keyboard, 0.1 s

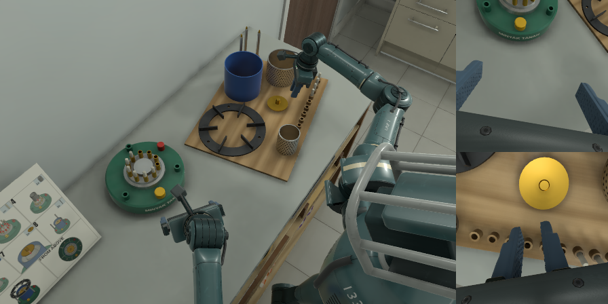R 251 1016 1005, -15 99 -1, 1 1 100, 21. L -80 867 445, -24 76 61, 93 -1 37, 110. Base. Camera 1127, 1 81 59, 100 -2 0

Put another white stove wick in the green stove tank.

R> d19 f3 w14 e1
